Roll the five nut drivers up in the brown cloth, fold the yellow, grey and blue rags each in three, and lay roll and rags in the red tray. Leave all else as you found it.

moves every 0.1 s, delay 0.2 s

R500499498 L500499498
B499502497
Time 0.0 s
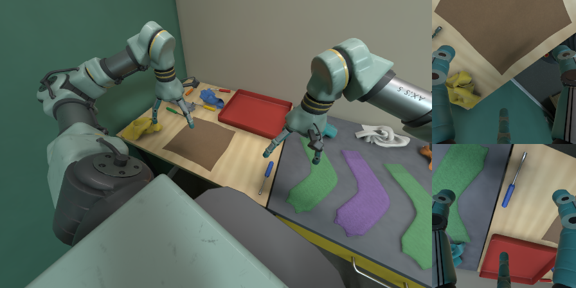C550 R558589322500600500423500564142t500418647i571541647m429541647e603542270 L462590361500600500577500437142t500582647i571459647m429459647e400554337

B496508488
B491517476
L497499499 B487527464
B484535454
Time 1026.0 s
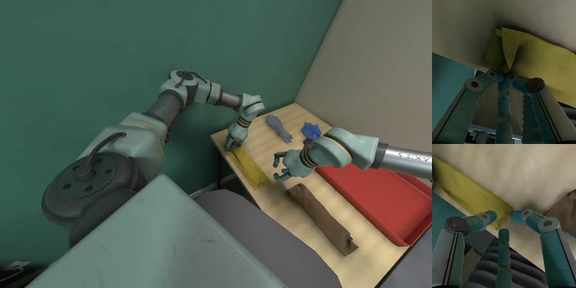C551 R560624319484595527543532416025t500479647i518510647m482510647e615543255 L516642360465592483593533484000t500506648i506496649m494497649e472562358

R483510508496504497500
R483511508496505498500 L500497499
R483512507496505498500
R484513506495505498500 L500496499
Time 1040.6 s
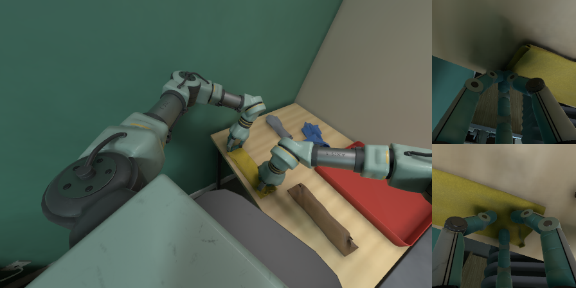C551 R550644315497600507530507405025t500479647i517510647m482511647e600553271 L517643360465592482593532483000t500506648i506496649m494497649e474562358

Rm500501501
hold
hold
hold
hold
Ri505506502
hold
hold
hold
hold
Ri505505502
Rm499501500
Ri505504502
hold
hold
Ri504504503
hold
hold
hold
hold
Rm500501501
hold
hold
Rm500501500
hold
Ri505504502
hold
hold
hold
hold
Ri505503503m500501500
hold
hold
hold
hold
hold
Ri505504502
hold
hold
hold
hold
hold
Rm500501501
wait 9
Rm500501500
hold
hold
hold
hold
hold
Ri504504503
hold
Rm499501500
hold
hold
hold
hold
Ri505504502
hold
Rm500500501
hold
hold
hold
hold
hold
hold
Rm500501500
hold
hold
R500498498 L500494499i483510489
R500494497 L500490500t500493495i490507492m511506492
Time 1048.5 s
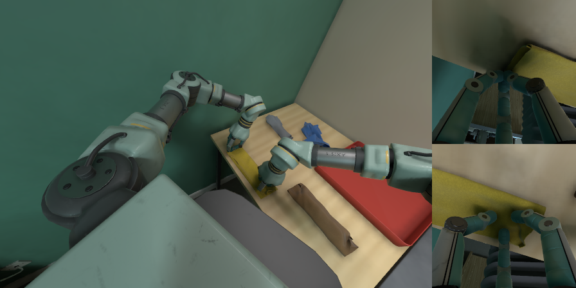C551 R550644315497600506530507405025t500479647i518510647m482510647e600553271 L517643360465592482593532483000t500506648i506496649m494497649e474562358

R501489498 L501487501t500505497i502499496m498499496
R502486499501502500500 L502486501t500515500i511494498m489494498
R504485501502504501500i498498499m500499500 L504486501501500499500t500513499i511494499m488493499
R507486503503508502500i496497498 L507486502501500498500
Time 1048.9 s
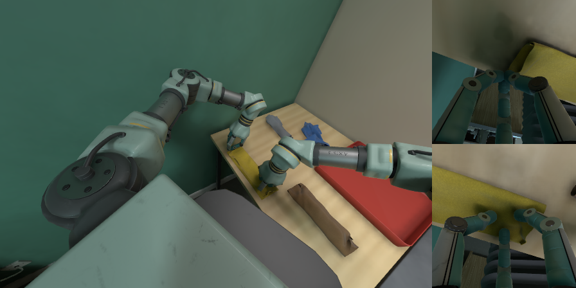C551 R550642314497600506530507405029t500479647i522514649m483511647e600552271 L517640360465592482593532483000t500509646i507496647m493496647e473560358

R512487507505512503500 L511488503502500496500
R516488510507517503500 L515489503502500496500
R518489513509519504500 L517489503503500495500
R519489513509520504500 L518488504503500495500
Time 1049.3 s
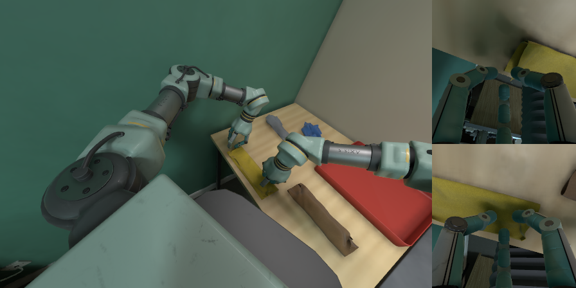C551 R553637317496599511519512402026t500479647i519511647m483510647e603549268 L520636362468593483594530483024t500520646i517490647m482490647e474558358

R519489513509520504500e515503486 L518488504503500495500
R519488513509521504500e512501487 L518489504503500495500e508500498
R519489513509521504500 L518489504503500495500
R519490513509521504500 L517490504502500495500
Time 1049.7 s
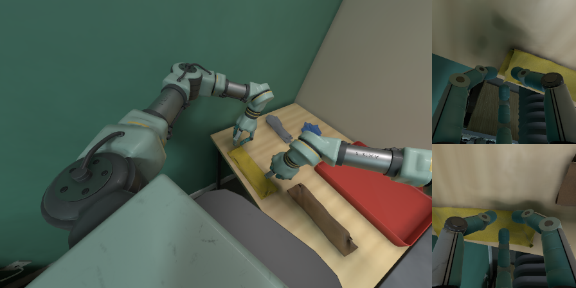C551 R559634322495597523493523403025t500479647i518511647m483510647e608550263 L527633364473595487596525484025t500520646i517490647m482490647e475556358

R519490514509520505500i500499500 L518488504502500495500
R519491514510520505500 L518488503503500494500
R519495514510520506500 L517489502503500494500
R519497515510519507500 L515489502503500495500
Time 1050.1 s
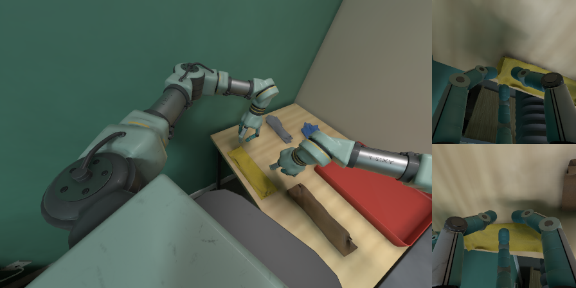C551 R566631328497594534467532411025t500479647i518511647m483510647e612552259 L534630366479597489597519485025t500520646i517490647m482490647e478556358

R519500516510519508500 L514489502503500495500
R519500516511518508500 L514488502503500495500
R519501516511518508500 L514488502503500494500
R519501516511519508500 L514488502503500494500
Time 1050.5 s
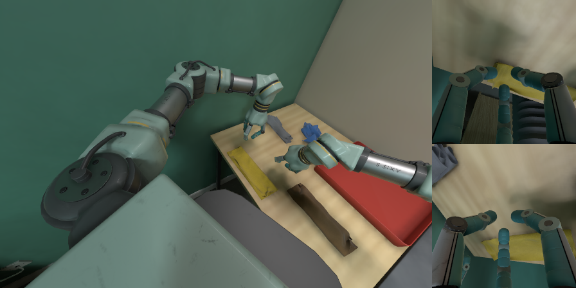C551 R573630334499589546444538426025t500479647i518510647m483510647e616557254 L539626367486599493598513486025t500520646i517490647m482490647e479555358

R518501516511519508500 L514489502503500494500
R518501516511519508500 L514488502503500495500
R518502516510518508500 L514489501503500495500
R517501515510517508500e498520497 L513489501503500495500
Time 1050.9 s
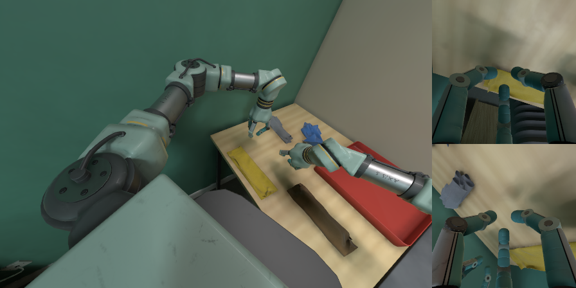C551 R580631341503582557425540447025t500479647i518510647m483510647e617566250 L545623368493600496599506486025t500520646i517490647m482490647e479554358

R514501512508514506500 L511491501502500496500
R510500508506510504500 L508493501502500497500
R505499505504506502500 L504495500501500498500
hold
